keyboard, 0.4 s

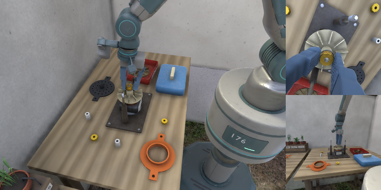R -65 481 554, -10 99 0, -99 -10 5, 26. Base. Camera 620, 0 69 72, 100 0 0

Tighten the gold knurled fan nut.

> d5 w9 e48 x26
